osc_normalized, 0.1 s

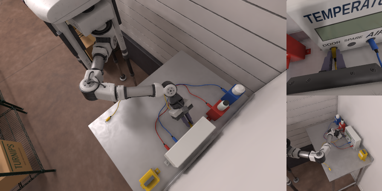R 902 -9 48, 75 -6 -66, -7 -100 2, 13. Base. Camera 920 -255 803, -37 23 -90, 69 72 -10

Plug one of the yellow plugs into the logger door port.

[0.000, 0.000, 0.000, 0.000, 0.000, 0.000, 0.28, 0.000, 0.000, 0.000]
